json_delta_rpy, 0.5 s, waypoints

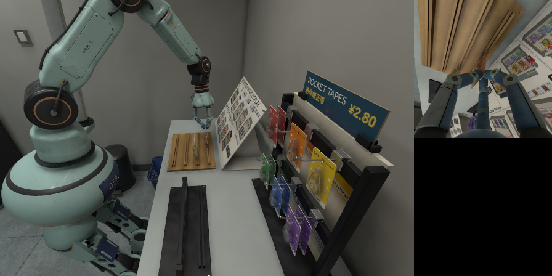R 429 228 107, 8 -20 -98, 100 0 8, 0, tips 0 -9 146, 7 4 146, -6 4 146. Base. Camera 400 -563 530, 3 85 -53, 100 -5 -2

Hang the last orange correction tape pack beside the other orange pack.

{"arm": {"position": {"x": -1.1, "y": -0.3, "z": 45.1}, "grip": 0.04, "thumb": {"thumb_x": 0.0, "thumb_y": 15.1, "thumb_z": -8.6}, "index": {"index_x": -17.5, "index_y": -10.4, "index_z": -11.6}, "middle": {"middle_x": 16.4, "middle_y": -10.7, "middle_z": -13.1}}, "base": {"forward": 0.0, "left": -0.2, "turn_left": 0.0}}
